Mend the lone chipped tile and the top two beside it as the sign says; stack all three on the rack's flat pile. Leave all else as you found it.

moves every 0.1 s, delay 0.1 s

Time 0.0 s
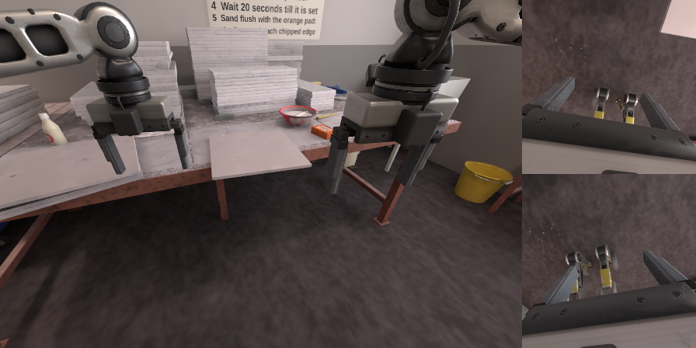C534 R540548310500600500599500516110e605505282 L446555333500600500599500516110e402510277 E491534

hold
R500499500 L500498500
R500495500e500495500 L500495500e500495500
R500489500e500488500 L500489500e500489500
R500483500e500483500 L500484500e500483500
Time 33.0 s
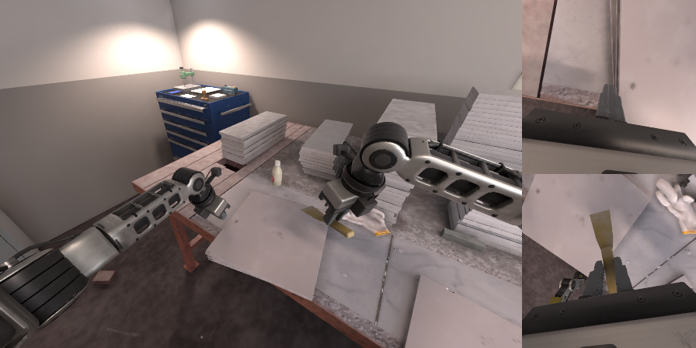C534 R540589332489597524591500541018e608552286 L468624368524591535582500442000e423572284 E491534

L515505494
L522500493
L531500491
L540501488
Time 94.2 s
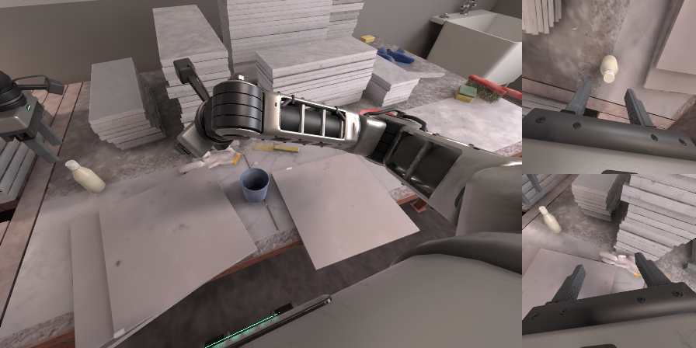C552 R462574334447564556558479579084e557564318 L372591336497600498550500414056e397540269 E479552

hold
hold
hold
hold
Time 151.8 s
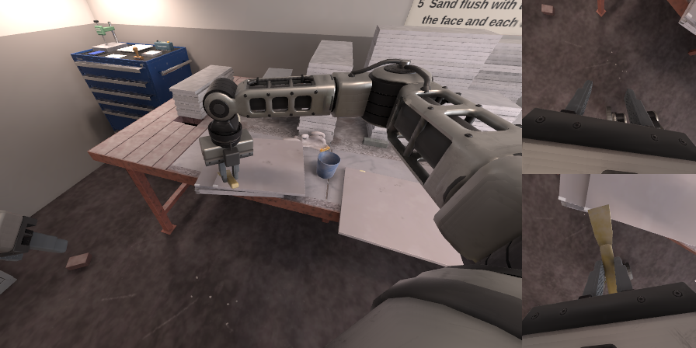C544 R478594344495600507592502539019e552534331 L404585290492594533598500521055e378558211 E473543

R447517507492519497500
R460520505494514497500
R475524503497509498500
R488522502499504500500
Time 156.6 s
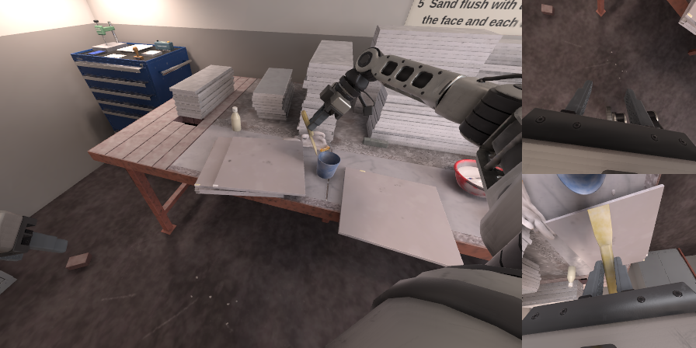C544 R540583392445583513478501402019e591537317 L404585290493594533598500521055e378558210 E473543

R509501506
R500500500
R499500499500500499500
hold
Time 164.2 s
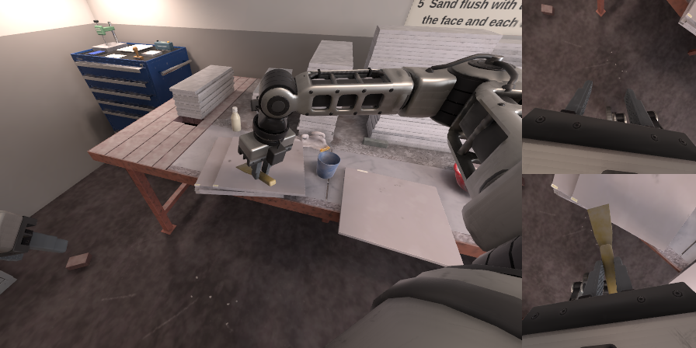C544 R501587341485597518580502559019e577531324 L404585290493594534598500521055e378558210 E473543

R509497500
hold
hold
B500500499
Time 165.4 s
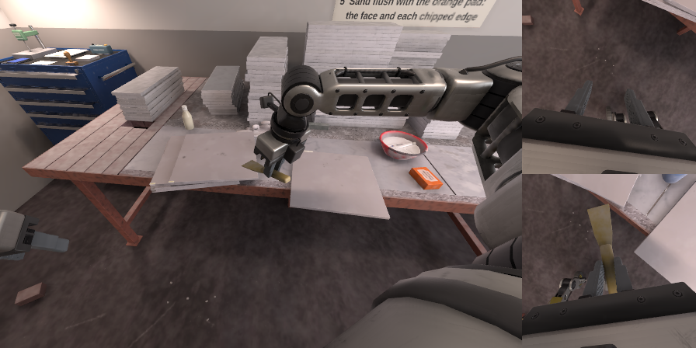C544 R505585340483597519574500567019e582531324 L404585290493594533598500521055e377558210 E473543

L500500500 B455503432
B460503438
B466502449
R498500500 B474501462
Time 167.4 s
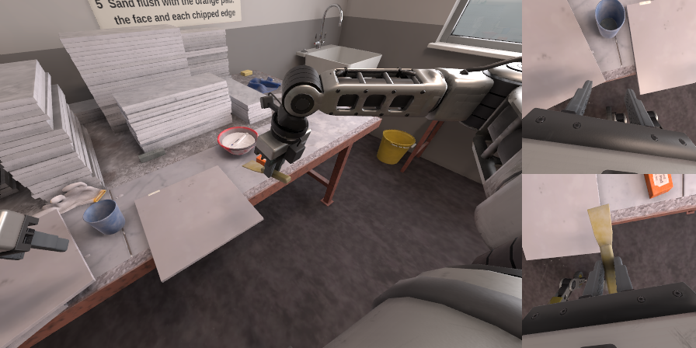C544 R505585340483597519574500567019e586531319 L404585290493594533598500521055e379558206 E473543

R499499499 L500499498 B517500478
B508500492
L500500498 B510500506
L500500498 B522500519
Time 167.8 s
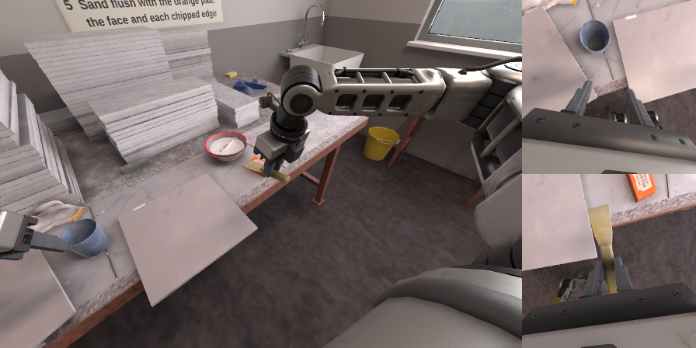C544 R505585340483597519574500567019e586531319 L404585290493594533598500521055e378558211 E473543

B537501529
R497502503 L498502502 B549502538
B557502543
B560502545
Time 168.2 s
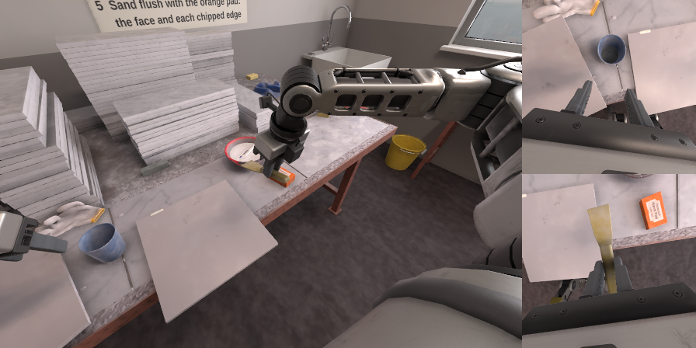C544 R505585341483597519574500567019e589531316 L404585290492594534598500521055e379558210 E473543

B557502543
B550502539
B540502531
B527501521
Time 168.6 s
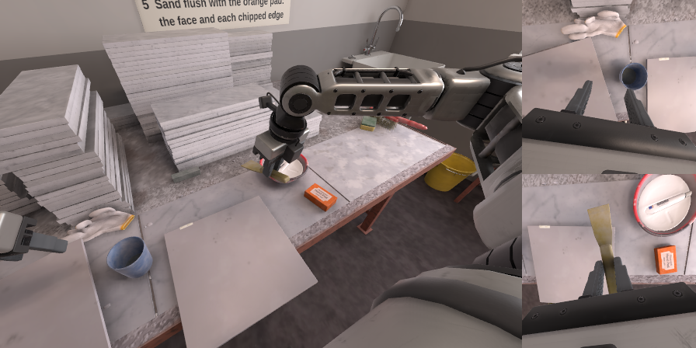C544 R505586340483597519574500567019e588531317 L404585290493594533598500521055e379558209 E473543

B512500509
R502499498
hold
hold
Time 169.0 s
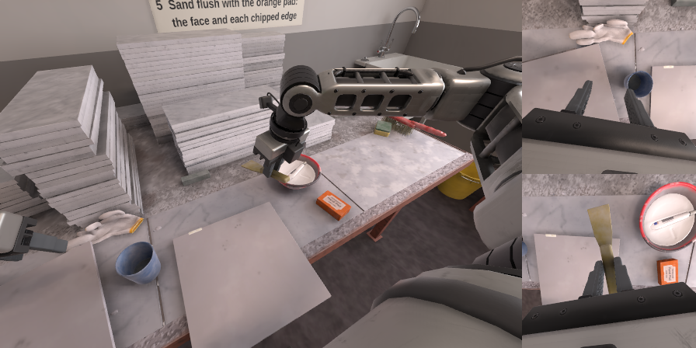C544 R505585340483597519574500567019e585531320 L404585290493594533598500521055e378558210 E473543

hold
L500500501
hold
hold
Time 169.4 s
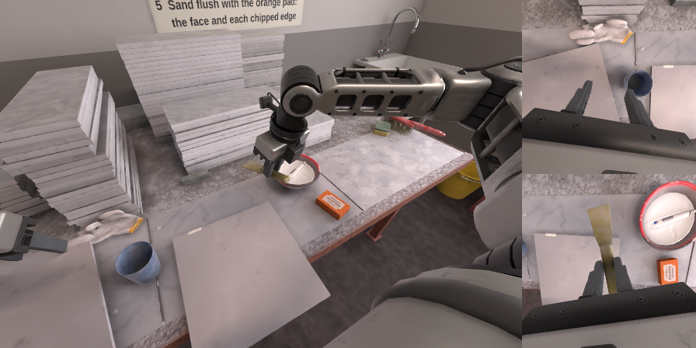C544 R505585340483597519574500567019e586531320 L404585290493594533598500521055e378558210 E473543

hold
E506501
E524501
E543502
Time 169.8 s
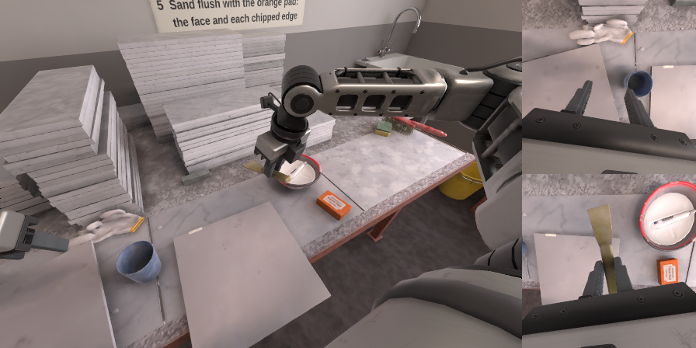C544 R506585340483597519575500566019e587531319 L405585291493594534598500520055e378558212 E474543

E550502
E538502
hold
hold
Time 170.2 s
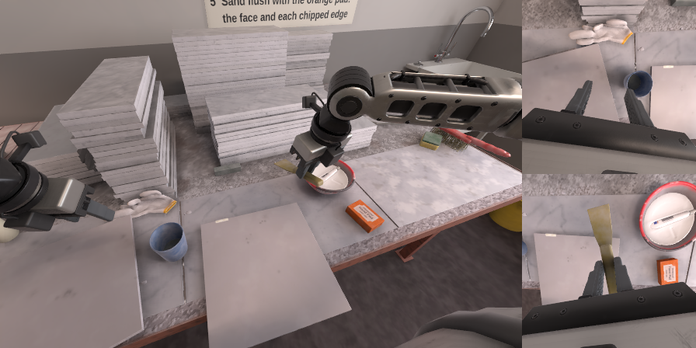C544 R526585337487597522586500552019e602531302 L418585307499594534600500502055e377558234 E484544

hold
hold
hold
hold
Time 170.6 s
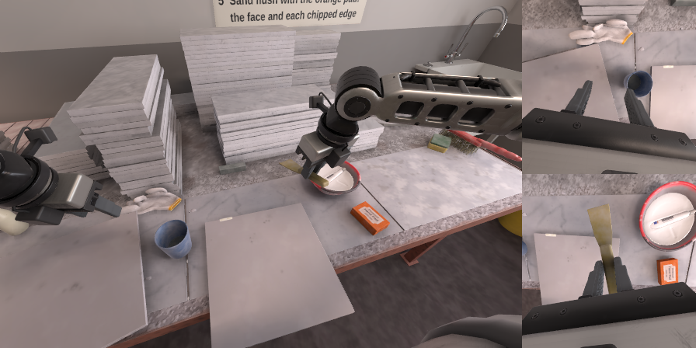C545 R528585337487597522586500550019e603531300 L419585308500594534600500500055e377558236 E485544

R521493517502513501500
R542486535504526501500
R553487542505532501500
R553492542505532500500
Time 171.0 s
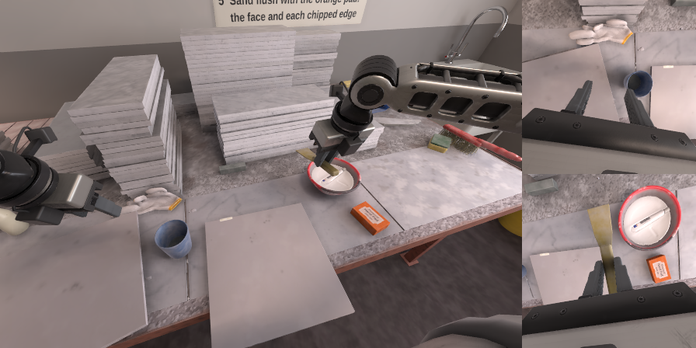C545 R539582346492596528596500528019e606531297 L419585308500594534600500500055e377558236 E485544

R552496541505532499500
R552498541506532499500e500497499
R553500541506532498500
R552501540506532498500
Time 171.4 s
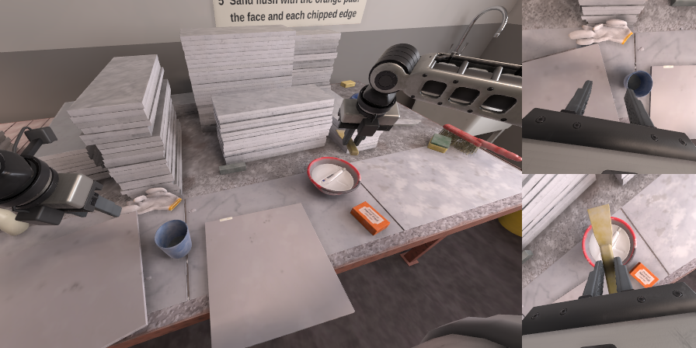C545 R562580364509593535598499480019e609531294 L419585308500594534600500500055e377558236 E485544

R549508537505530498500
R545515534505527498500
R539527529504523498500
R533538525503520498500
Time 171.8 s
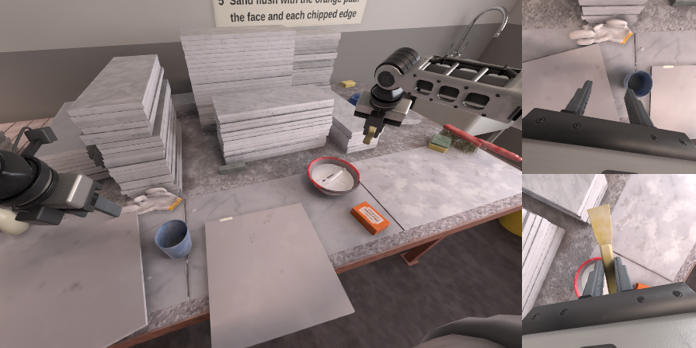C545 R583584379526590534580499441019e605532297 L419585308500594534600500500055e377558236 E485544

R528548522503518498500e480515518
R524555519503515498500e478518517
R520557516502512498500
R516556512501510499500
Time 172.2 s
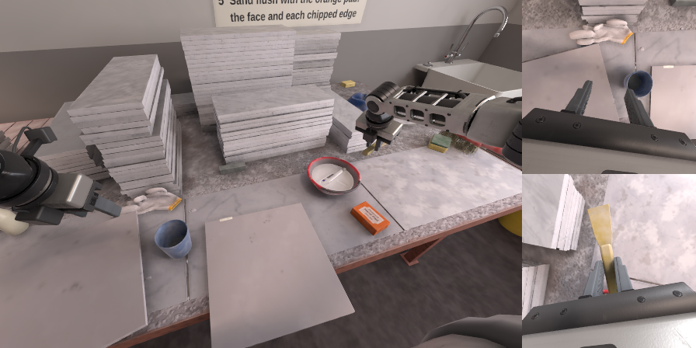C545 R596605388537588529563499422019e597538304 L419585308500594534600500500055e377557236 E485544

R508551507501506499500
R501545502
R498534500
R499524500
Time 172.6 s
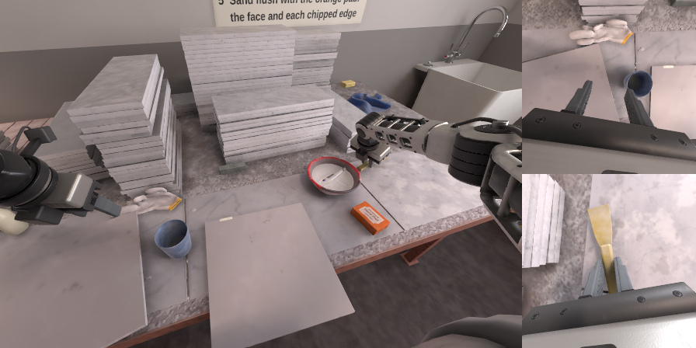C545 R599626391540588527556499417019e587549309 L419585308500594534600500500055e377557236 E485544

R499512500
R499504500500500500531
hold
hold
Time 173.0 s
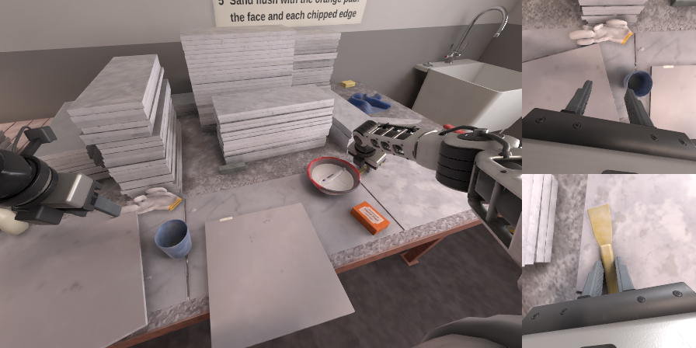C544 R599630391540588527556500417037e584553310 L419585308500594534600500500055e377557236 E485544

hold
hold
hold
R498482500500499500500
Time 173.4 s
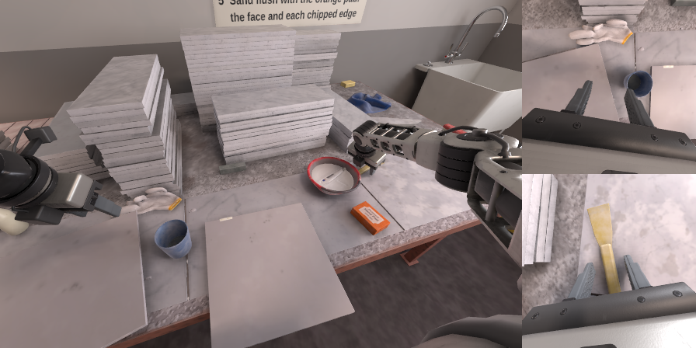C545 R599630391540588527556500417050e584553310 L419585308500594534600500500055e377557236 E485544

R495463499500498500505e521476494
R485456493501493500500e529471490
R471459486501488499505e529474487
R460460482502483498500e526478486
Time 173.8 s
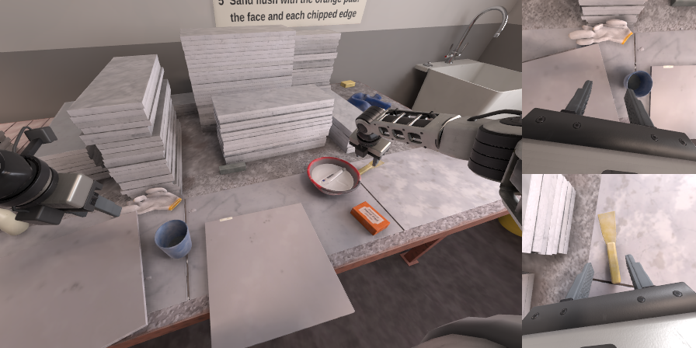C545 R594616389538587531562500422060e591546308 L419585308500594534600500500055e377558236 E485544

R454461480502481498506
R452464479502480498500
R450468479502479498506
R446474478503478498500
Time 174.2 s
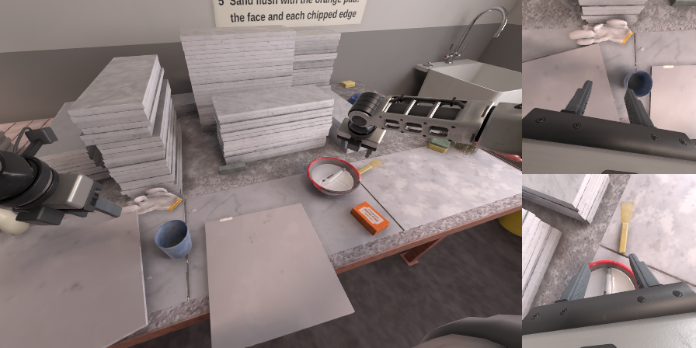C545 R574600380530585544582500442072e601538302 L419585308500594534600500500055e377558236 E485544

R444482476503477499507e503493498
R441490475503476499500e500494501
R440496474504475499507
R438499473504474499500
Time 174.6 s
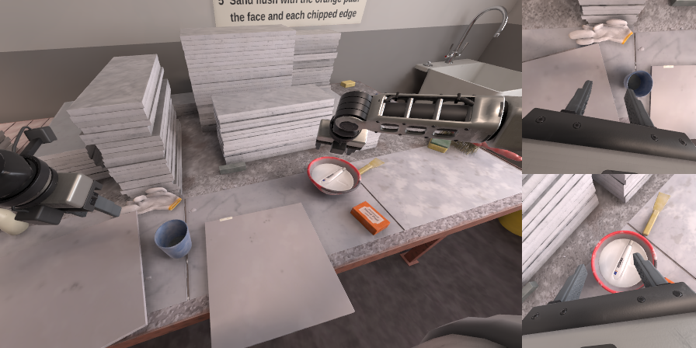C545 R550592370515582556597501474086e602534301 L419585308500594534600500500055e377557236 E485544

R438499472504474500507
R438500472503475500500e484500513
R438500472503475501505
R437499472504475501500
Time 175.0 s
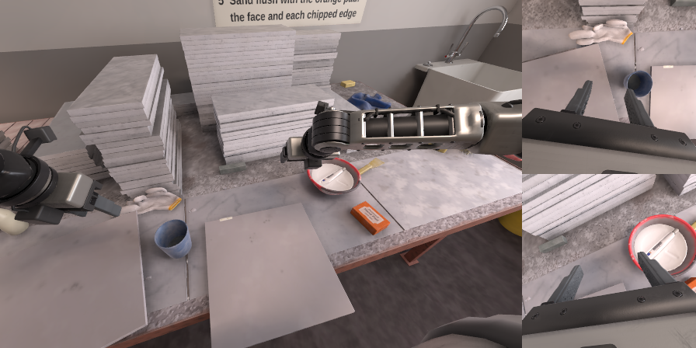C545 R523592358492578562599500512098e597536305 L419585308500594534600500500055e377558236 E485544

R438500470504475502505
R438499470504475502500e474504515
R438499470503475502505e470500516
R438499470503474502500e468503514
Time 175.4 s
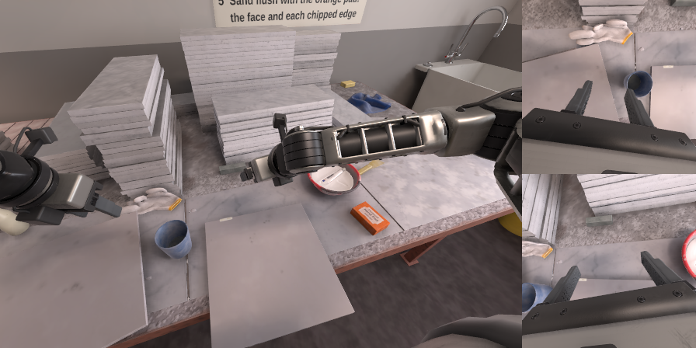C544 R496592345468574559588501547108e587538311 L419585308500594534600500500055e377558236 E485544

R438501469503474503500e467504513
R439501469503475503500
R440504468503475503500
R439504468503475504500e461507507
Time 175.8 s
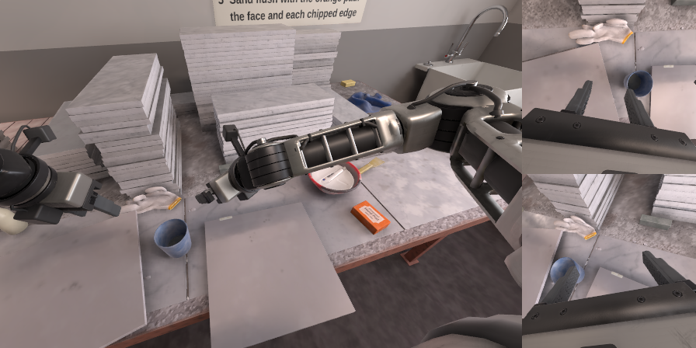C545 R470591331445570545564500577108e572538317 L419584308500594534600500500055e377557236 E485544

R440507468502475504500e458505505
R440508468502475504500e456503503
R445509469501477503500
R466505481501485502500
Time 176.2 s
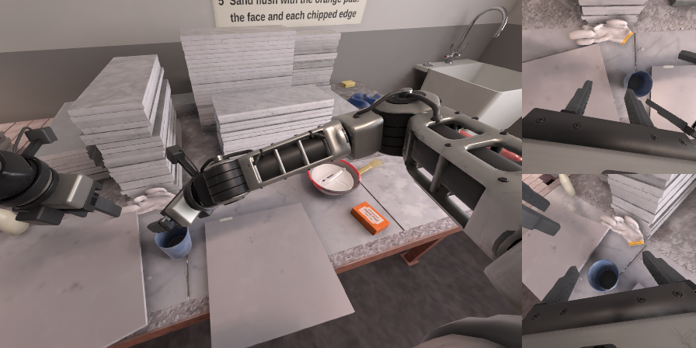C545 R444595317428565524532500595108e554541320 L419585308500594534600500500055e377558236 E485544

R489501494
hold
hold
hold
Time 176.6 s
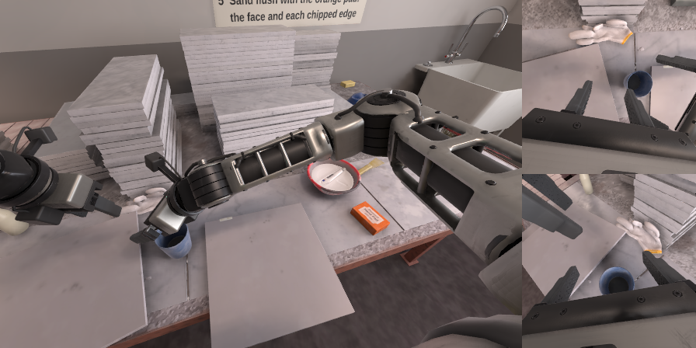C545 R438596314426564518523500597108e547541320 L419585308500594534600500500055e377558236 E485544

hold
R500517500
R500533500
R500539500
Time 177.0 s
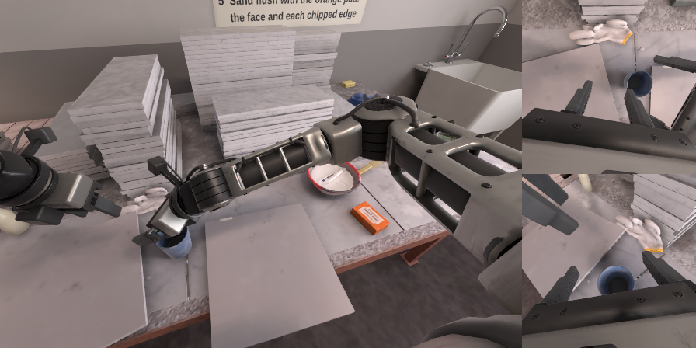C544 R438601314426565518523500597108e547543319 L419585308500594534600500500055e377558236 E485544

R500536501
R501531500
R501526500e498516495
R500524500
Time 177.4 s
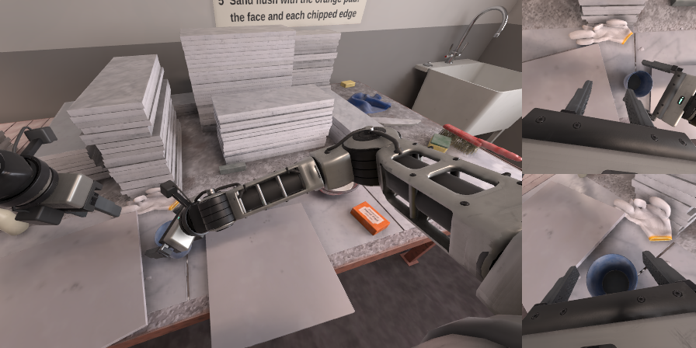C545 R438615314426564518523500597108e546555316 L419585308500594534600500500055e377558236 E485544

R500522500
R500513500
hold
R500500500
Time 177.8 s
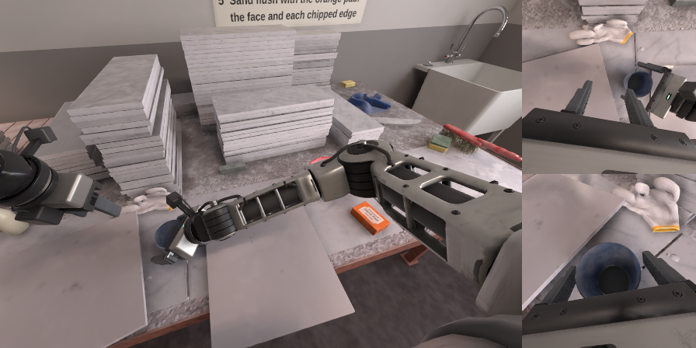C545 R438622314426564518523500597108e546561314 L419585308500594534600500500055e377557236 E485544

R500500500500500500497
hold
R500500500500500500497
hold
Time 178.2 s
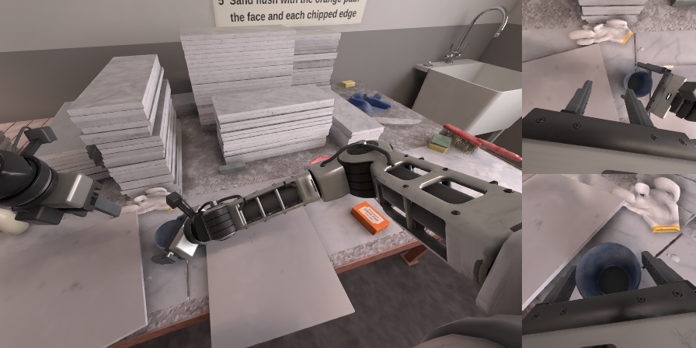C545 R438622314426564518523500597102e546561314 L419585308500594534600500500055e377557236 E485544

R500500500500500500497
hold
R500500500500500500497
hold
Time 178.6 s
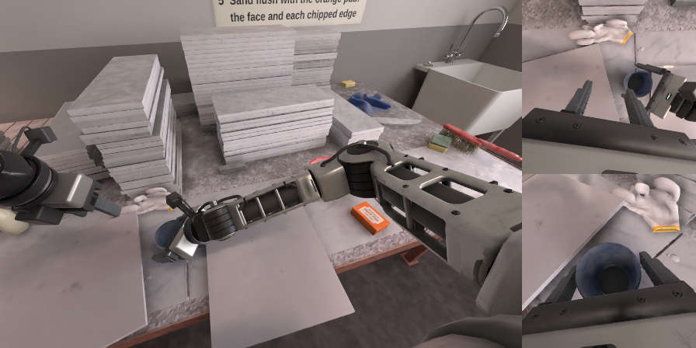C545 R438622314426564518523500597096e546561314 L419585308500594534600500500055e377557236 E485544

R500500500500500500497
hold
R500500500500500500497
hold
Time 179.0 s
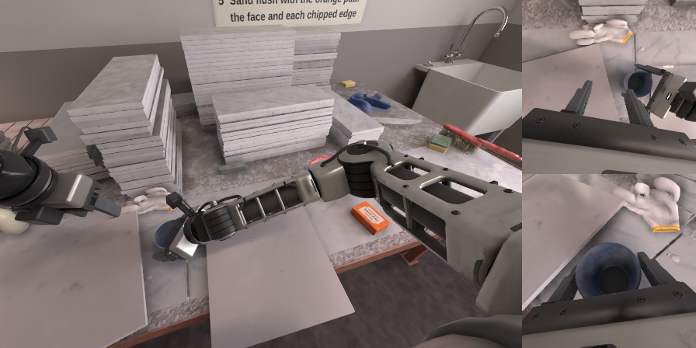C545 R438622314426564518523500597090e546561314 L419585308500594534600500500055e377558236 E485544

R500500500500500500497
hold
R500500500500500500497
hold
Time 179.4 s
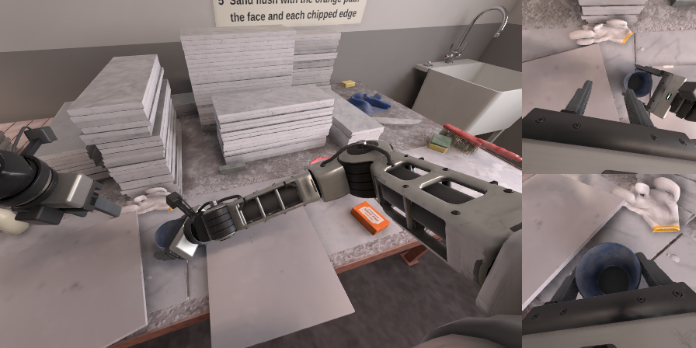C545 R438622314426564518523500597084e546561314 L419585308500594534600500500055e377557236 E485544

R500500500500500500497
hold
R500500500500500500497
hold
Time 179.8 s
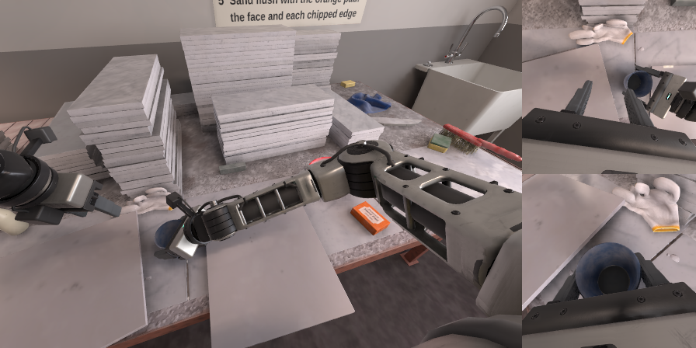C545 R438622314426564518523500597078e546561314 L419585308500594534600500500055e377557236 E485544

R500500500500500500497
hold
hold
hold
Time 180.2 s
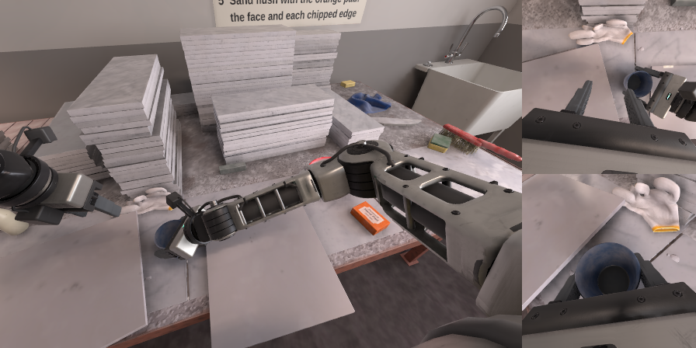C545 R438622314426564518523500597078e546561314 L419585308500594534600500500055e377557236 E485544

R502486501
R507473503500502500500
R524470510500507500500
R542475517500512500500e540489503
